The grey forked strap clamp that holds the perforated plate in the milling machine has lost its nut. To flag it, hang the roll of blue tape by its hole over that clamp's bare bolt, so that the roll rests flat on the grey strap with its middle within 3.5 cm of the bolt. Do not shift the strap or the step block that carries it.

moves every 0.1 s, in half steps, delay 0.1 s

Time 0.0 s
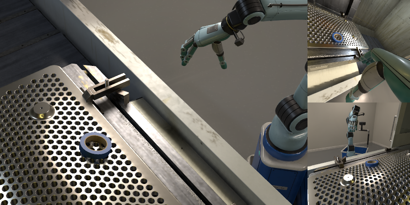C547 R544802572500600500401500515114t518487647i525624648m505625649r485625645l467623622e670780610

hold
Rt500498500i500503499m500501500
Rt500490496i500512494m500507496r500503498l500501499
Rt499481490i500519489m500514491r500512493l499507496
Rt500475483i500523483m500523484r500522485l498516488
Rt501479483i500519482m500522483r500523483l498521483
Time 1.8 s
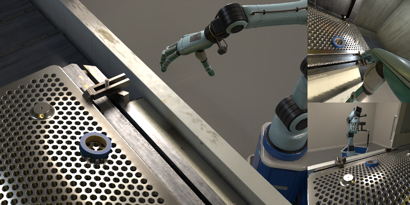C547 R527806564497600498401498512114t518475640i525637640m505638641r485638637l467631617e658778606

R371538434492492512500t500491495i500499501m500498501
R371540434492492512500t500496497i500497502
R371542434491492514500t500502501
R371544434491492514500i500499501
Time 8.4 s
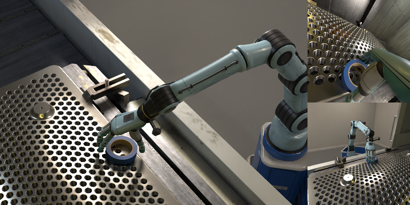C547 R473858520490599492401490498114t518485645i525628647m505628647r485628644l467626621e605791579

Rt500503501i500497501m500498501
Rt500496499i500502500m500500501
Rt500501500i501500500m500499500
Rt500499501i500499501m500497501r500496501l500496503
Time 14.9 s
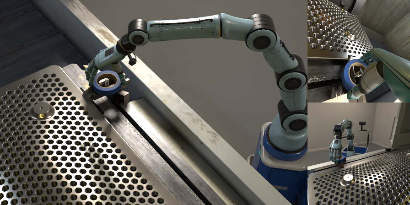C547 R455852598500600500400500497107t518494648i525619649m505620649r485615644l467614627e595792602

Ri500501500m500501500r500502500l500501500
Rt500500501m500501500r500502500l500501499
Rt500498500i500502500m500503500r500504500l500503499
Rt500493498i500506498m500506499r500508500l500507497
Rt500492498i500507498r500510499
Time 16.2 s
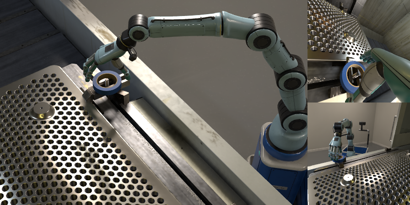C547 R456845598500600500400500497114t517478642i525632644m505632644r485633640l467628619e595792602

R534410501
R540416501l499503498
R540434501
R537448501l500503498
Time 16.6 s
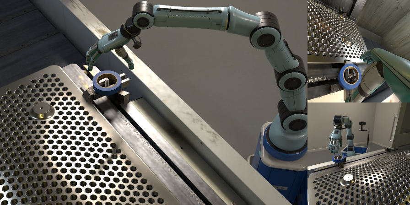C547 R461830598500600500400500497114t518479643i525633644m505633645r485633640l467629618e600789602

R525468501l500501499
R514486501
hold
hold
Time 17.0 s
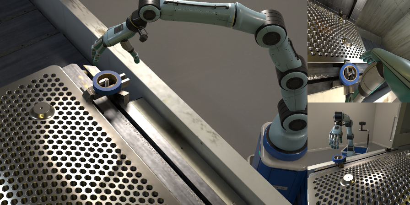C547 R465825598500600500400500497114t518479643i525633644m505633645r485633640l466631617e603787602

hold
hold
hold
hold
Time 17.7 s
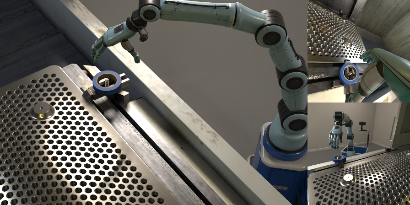C547 R465824598500600500400500497114t518479643i525633644m505633645r485633640l466631617e603787602

done
